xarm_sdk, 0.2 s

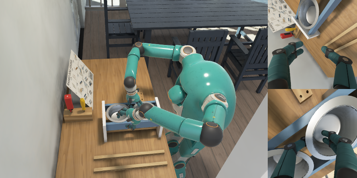R 389 -39 145, -18 9 -98, -85 49 20, 26, tips 0 -8 145, 12 33 147, -12 37 147. L 488 178 312, 39 -44 -81, -50 63 -59, 50, tips 0 34 145, 12 -33 146, -12 -33 146. Base. Camera 566 958 1283, -11 -72 -68, -99 12 4
right.set_servo_cartesian([389.4, -39.3, 145.3, 168.2, -0.6, -120.0])
right.set_gripper_position(175)
right.move_thumb(0.0, -8.3, 145.3)
right.move_index(11.5, 32.8, 147.2)
right.move_middle(-11.5, 36.8, 146.6)
left.set_servo_cartesian([488.0, 178.0, 311.6, -143.7, 1.7, -140.6])
left.set_gripper_position(335)
left.move_thumb(0.0, 33.8, 145.2)
left.move_index(11.5, -33.0, 146.4)
left.move_middle(-11.5, -33.0, 146.3)
base.move(0.0, 0.0, 0.0)

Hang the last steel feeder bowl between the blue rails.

right.set_servo_cartesian([389.4, -39.4, 145.5, 168.2, -0.6, -120.0])
right.set_gripper_position(234)
right.move_thumb(0.0, -8.1, 146.1)
right.move_index(11.5, 42.6, 146.0)
right.move_middle(-11.5, 44.9, 145.7)
left.set_servo_cartesian([487.9, 177.7, 311.6, -143.7, 1.7, -140.6])
left.set_gripper_position(337)
left.move_thumb(0.0, 33.7, 145.2)
left.move_index(11.5, -33.2, 146.5)
left.move_middle(-11.5, -33.4, 146.4)
